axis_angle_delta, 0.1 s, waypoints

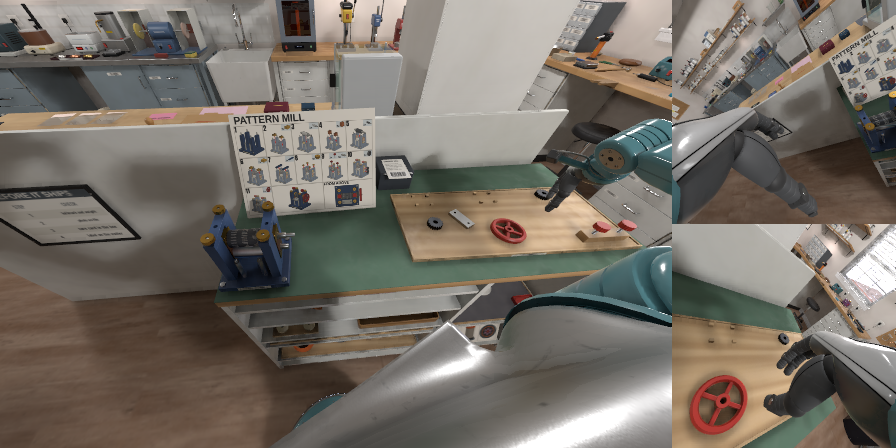R 222 -736 998, 0 1 -100, 29 -96 -1, 42, tips 15 18 124, 24 75 125, 7 75 125. L 413 230 1323, 0 0 -100, -100 0 0, 96, tips 15 12 123, 21 -106 124, 4 -106 125. Base. Head -30 48. Camera 128 -40 1384, 58 -34 -74, -50 -87 0

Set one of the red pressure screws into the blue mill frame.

right position: -3.2 -5.0 -0.7; rotation: -0.10 0.00 -0.99 5.1; gripper: 4.3; thumb: 0.0 0.0 0.0; index: 0.0 -0.1 0.0; middle: 0.0 0.1 0.0
left position: 0.0 0.0 0.0; rotation: 0.40 0.91 -0.08 0.1
base: 0.0 0.0 0.0
head: 0.2 0.1
